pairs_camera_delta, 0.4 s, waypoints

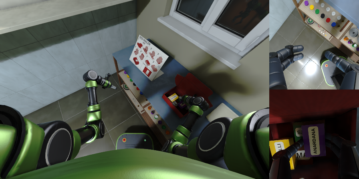R 436 127 856, 20 37 91, 54 73 -42, 49, tips 0 -33 145, 12 33 146, -12 33 147. L -212 -28 854, 10 15 98, 92 37 -15, 52, tips 0 36 133, 12 -34 134, -12 -34 134. Base. Camera 856, 0 -50 -87

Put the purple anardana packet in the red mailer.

R: position x=+0 y=-1 z=-2 grip=+4 thumb thumb_x=+0 thumb_y=-2 thumb_z=+0 index index_x=+0 index_y=+2 index_z=+0 middle middle_x=+0 middle_y=+2 middle_z=+0 | L: position x=-2 y=+4 z=-9 rotation rx=+2.5 ry=-0.7 rz=+1.0 grip=-11 thumb thumb_x=+0 thumb_y=-6 thumb_z=-3 index index_x=+0 index_y=+6 index_z=-3 middle middle_x=+0 middle_y=+6 middle_z=-3 | base forward=+0 left=+0 turn_left=+0.0
